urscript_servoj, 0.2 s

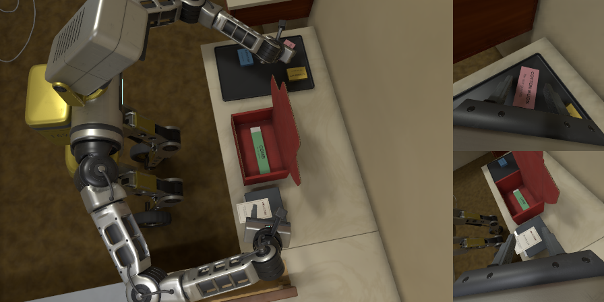R joints 59 68 -44 85 -65 87 -63, 468 -326 207, 14 65 -75, 98 -21 0, 54. L joints 66 28 -78 66 -152 82 93, 629 293 34, 43 52 -74, 76 -65 -1, 64. Torso joints 388. Base. Camera 354 -475 1204, 2 31 -95, 100 -9 -1
servoj([1.0264, 1.1949, -0.7662, 1.4910, -1.1313, 1.5234, -1.0941]) # right
rq_move(130) # right
servoj([1.1587, 0.4835, -1.3680, 1.1462, -2.6515, 1.4299, 1.6206]) # left
rq_move(107) # left
set_torso([0.388])
set_base([0.000, 0.000, 0.0000])

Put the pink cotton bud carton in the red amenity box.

servoj([1.1614, 0.4767, -1.4010, 1.1149, -2.6391, 1.3926, 1.6340]) # left
set_base([0.000, 0.000, 0.0001])
